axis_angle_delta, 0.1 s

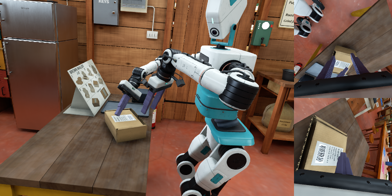R 563 128 102, 33 64 -69, 68 35 64, 0. L 407 235 188, 28 -20 -94, 57 82 0, 60. Base. Camera 408 1081 541, 1 -94 -34, -100 -4 8

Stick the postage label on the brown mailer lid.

right position: -2.5 -2.0 3.5; rotation: 0.58 -0.81 0.00 1.1; gripper: 3.4
left position: 0.0 0.0 0.0
base: 0.0 0.0 0.0
